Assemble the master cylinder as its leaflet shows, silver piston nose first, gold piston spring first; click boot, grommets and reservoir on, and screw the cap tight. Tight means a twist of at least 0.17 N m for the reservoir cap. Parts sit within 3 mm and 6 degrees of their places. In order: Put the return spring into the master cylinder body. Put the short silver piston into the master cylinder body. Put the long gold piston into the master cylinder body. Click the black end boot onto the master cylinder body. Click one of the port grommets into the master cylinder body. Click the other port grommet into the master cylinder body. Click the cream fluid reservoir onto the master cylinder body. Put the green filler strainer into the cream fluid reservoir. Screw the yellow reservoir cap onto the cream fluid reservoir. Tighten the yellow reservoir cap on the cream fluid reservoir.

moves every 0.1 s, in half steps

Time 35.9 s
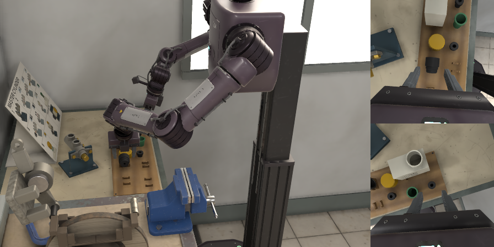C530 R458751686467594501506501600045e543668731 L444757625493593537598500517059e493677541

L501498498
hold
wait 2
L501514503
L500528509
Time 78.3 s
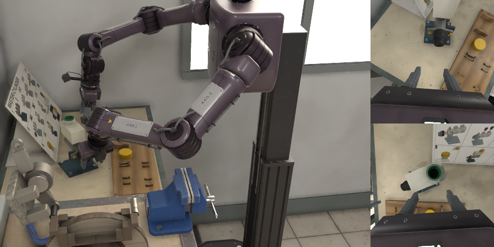C530 R408728642479598496467497594069e467649702 L420744593473588538582500557056e499673522

R590566512506470487500
R590566512506470487500
R590566512504470487500
R590564512504470487500
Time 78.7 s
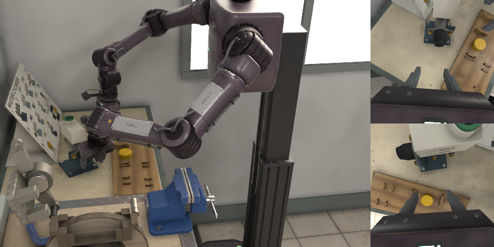C530 R428743645490599496446498584069e472653708 L420744593473588538582500557056e499672522

R585562512506472487500
R577560510506474487500
R555552506505478489500
R530542503503484493500
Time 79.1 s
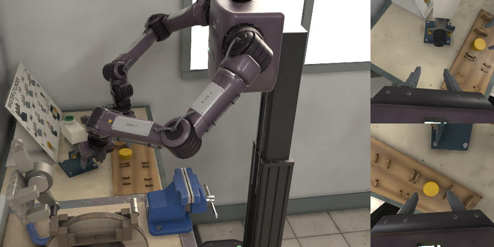C530 R442756647499600500431500572069e475658708 L420744593473588538582500557056e499672522

R513524500
hold
hold
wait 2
R502516501
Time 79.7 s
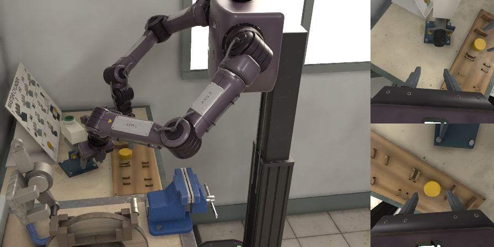C530 R442758647500600500430500571069e475659708 L420744593473588538582500557056e499672522

R502534501
R504540500
R503536499500498500500
R502532501
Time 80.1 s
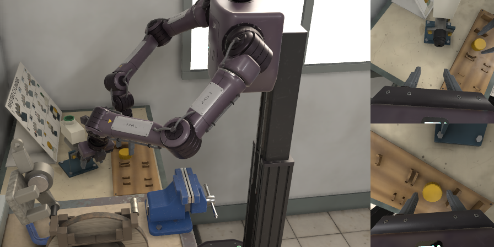C530 R443766647500600500429500571069e475662705 L420744593473588538582500557056e499672522

R503528499
R503516499
hold
hold
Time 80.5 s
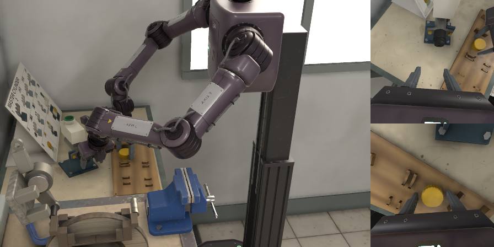C530 R443770647500600500429500571069e475664704 L420744593473588538582500557056e499672522

R502498501500500500460
R502498501500500500460
R502498501500500500460
hold
hold
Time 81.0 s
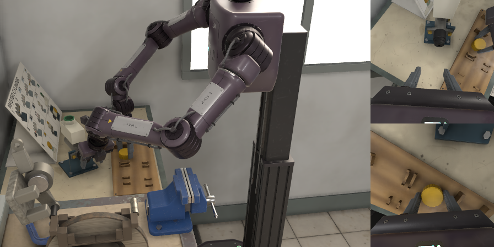C530 R443770647500600500429500571051e475664704 L420744593473588538582500557056e499672522

R503498499500500500460
R503498499500500500490
R503498499499500502490
R502498501499500502490
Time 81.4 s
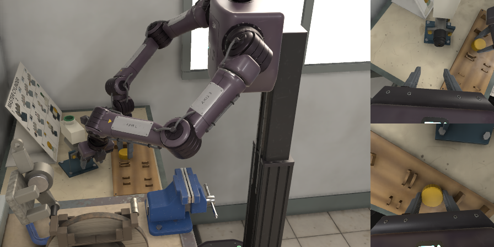C530 R443770647500600499429500571051e475664704 L420744593473588538582500557056e499672522

R502498501
hold
hold
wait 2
R503474499502496501500
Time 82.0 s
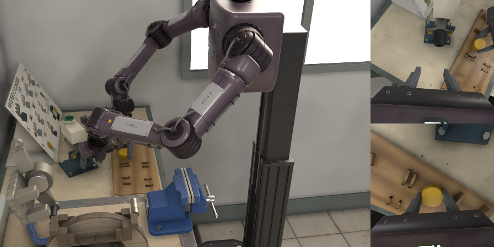C530 R443769647500600500429500570051e475664704 L420744593473588538582500557056e499672522

R503446499502490501500
R502422501500480500500
R502408501501472498500
R492404498501466498500
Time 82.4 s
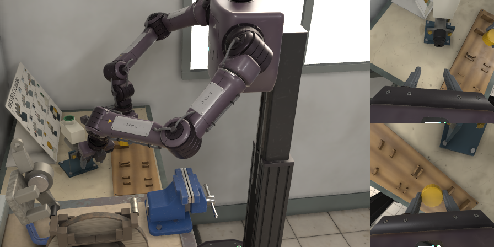C530 R442752647499600500418499557051e474657709 L420744593473588538582500557056e499672522

R480408495501464498500e475448501
R461418493500464500500e462432486
R444430491500466500500e458424473
R427440489501466498500e459434460
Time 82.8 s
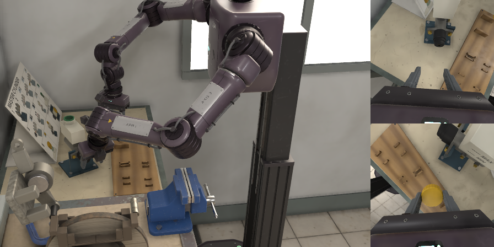C530 R432735646500600500405500533051e467643707 L420744593473588538582500557056e499672522

R415448488500466500500e463452451
R411452486500466500500e464450441
R411454486500464500500e465442430
R410452488501466503500e469448425
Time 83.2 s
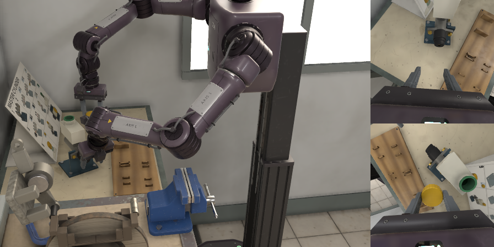C530 R411725643501600500400501506051e460631695 L420744593473588538582500557056e499672522

R412454489501466503500e473456418
R418460490499466502500e480470413
R427470491499470502500e486490409 Le494496504
R454500494502482501500
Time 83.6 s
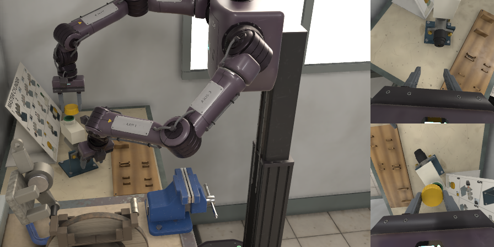C530 R394718640500600500402500483051e456623678 L420744593473588539582500557056e499671522

R479520497501492503500
R496516500
hold
hold
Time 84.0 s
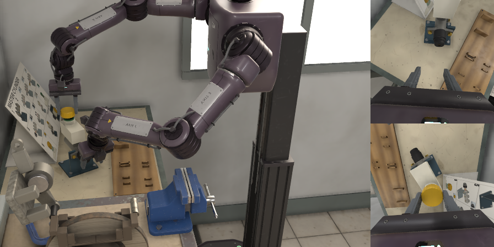C530 R392721640499600500402499481051e455626673 L420744593473588538582500557056e499672522

hold
hold
hold
R505500503
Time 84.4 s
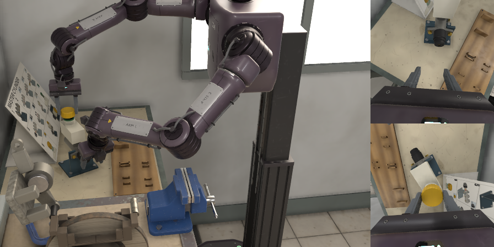C530 R392721640499600500402499481051e455626673 L420744593473588538582500557056e499672522

R507500503
hold
hold
hold
R504508500
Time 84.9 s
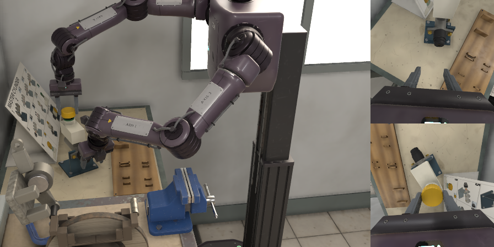C530 R392721640499600500402499481051e455626674 L420744593473588538582500557056e499672522

R504516500501500498500
R506518501
R504516502502500501500
R505520503
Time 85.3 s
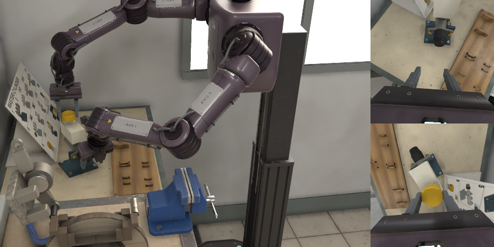C530 R392725640500600501402500481051e455628672 L420744593473588538582500557056e499672522

R506518501
R504510502
R504504500499500502500
hold
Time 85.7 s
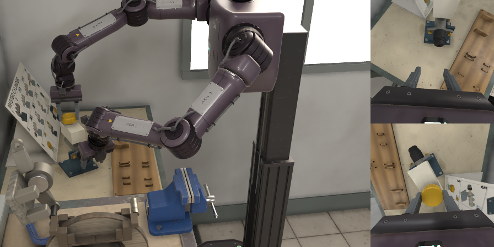C530 R392727640500600501402500481051e455630671 L420744593473588538582500557056e499672522

hold
R504504500499526502500
R504504500499554502500
R504504500499576502500
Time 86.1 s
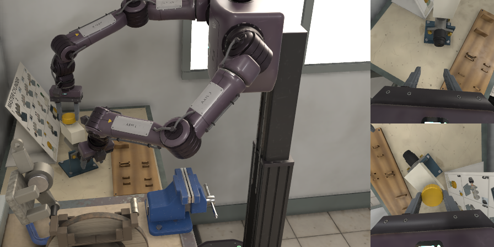C530 R392727640500600501400500508051e456631671 L420744593473588538582500557056e499672522

R504504500499592502500
R504504502499600502500
R504504502499600502500
R504504502499600502500
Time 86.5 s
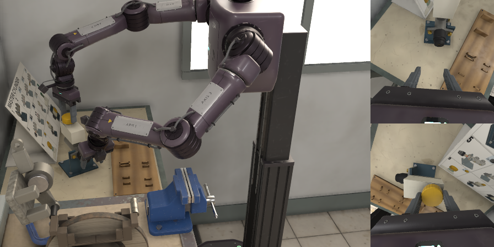C530 R392727640501600500433500574051e456635670 L420744593473588538582500557056e499672522

R504504502499602502500e503510493
R504504502500602504500
R504504502501602503500e503504495
R504504502501602503500
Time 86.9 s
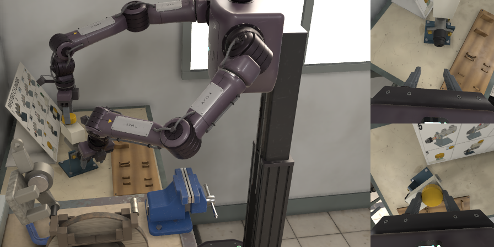C530 R392727640500600500504500600051e456636671 L420744593473588538582500557056e499672522

R504502502501600503500e501504489
R504502502499600502500
R505502503499602502500e498506490
R505502503499602502500e496502489
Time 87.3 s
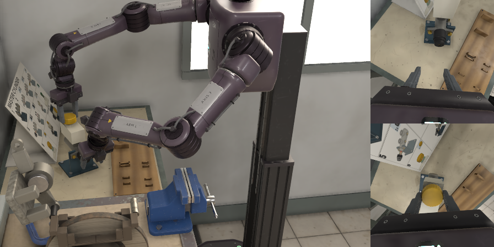C530 R392727640500600500572500569051e456636671 L420744592473588538582500557056e499672522

R504502502499600502500
R504502502501600503500e501506489
R505502503499602502500e497500492
R506502501499602502500
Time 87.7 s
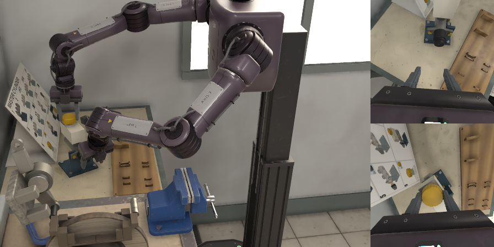C530 R392728640500600500600500499051e456636671 L420744592473588538582500557056e499672522

R504502500501600503500e499506488
R504502500499600502500
R504502500499600502500e500504491
R505502503501600503500
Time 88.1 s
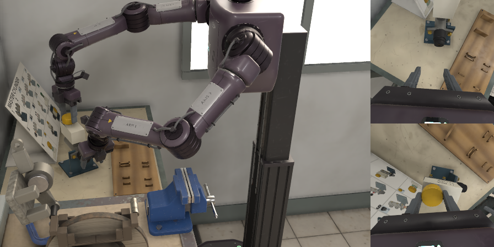C530 R392728640500600500571500430051e456636671 L420744593473588538582500557056e499672522

R506502501501600503500e501502494
R504502500501600503500
R504502500501600503500e502504487
R504500500501600503500
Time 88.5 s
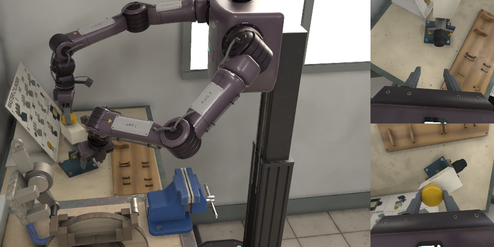C530 R392728640500600500503500400051e456636671 L420744593473588538582500557056e499672522

R504500500501598503500
R504500500501584503500
R504500502502564501514
R506500501502536501512
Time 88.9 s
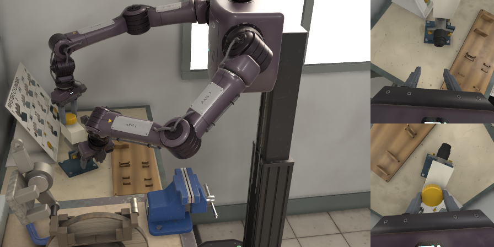C530 R392728640500600500448500414051e456639671 L420744593473588538582500557056e499672522

hold
hold
hold
hold
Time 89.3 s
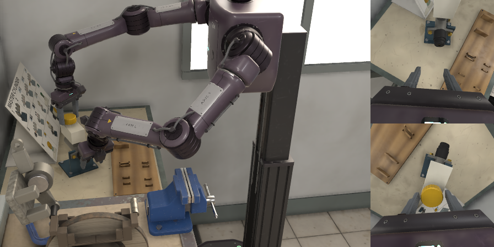C530 R392728640500600501447501415063e457639671 L420744593473588538582500557056e499672522

R505496503500496500500
R505498503500474500500
R506498501500446500500
R504496500500422500500e499480488
